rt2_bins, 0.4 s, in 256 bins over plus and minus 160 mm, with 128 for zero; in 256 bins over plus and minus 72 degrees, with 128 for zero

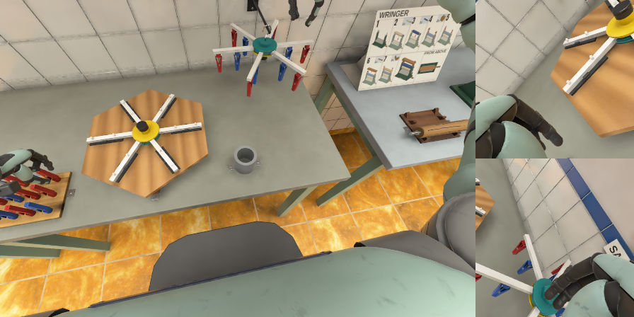R 580 -265 352, 0 0 -100, 82 57 0, 26, tips 13 20 105, 18 59 105, 3 59 105. L 384 410 145, 0 -1 -100, -100 -1 0, 12, tips 12 -22 104, 13 -57 105, 5 -37 63. Base. Camera 106 -13 588, 47 -11 -88, -19 -98 2

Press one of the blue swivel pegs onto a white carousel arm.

0 128 128 128 128 128 128 173 128 128 128 128 128 128 128 128 128 99 186 106 128 128 127 214 128 128 128 128 128 128 128 128 128 128 128 128
